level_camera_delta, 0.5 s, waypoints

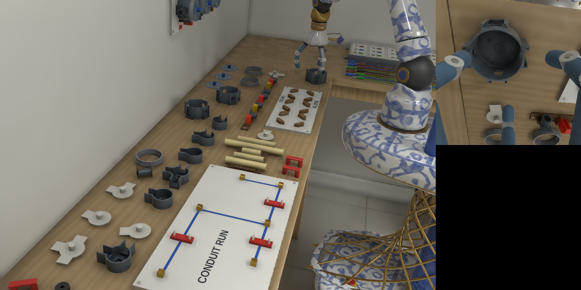R 406 588 1735, 1 100 0, -66 0 -75, 96, tips 0 -56 146, 49 28 147, -49 28 147. Base. Camera 655, 2 49 87, 100 -5 0

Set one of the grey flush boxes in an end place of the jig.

R523499511500500500501t500500500i500500500m500500500
